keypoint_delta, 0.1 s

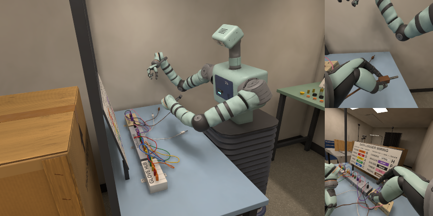R -81 407 1467, 19 77 -61, -83 -21 -52, 16, tips 12 20 104, 12 60 106, 5 36 62. L 63 607 1347, 55 73 39, 58 0 -82, 3, tips 14 -27 104, 14 -49 106, 6 -37 53. Base. Camera 1535, -2 40 92, 100 5 0

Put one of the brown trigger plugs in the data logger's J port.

R500500500504501503497499498t500500500i500500500m500500500 L487443510482517489488517482t501490497i501511496m500499499 B500500500
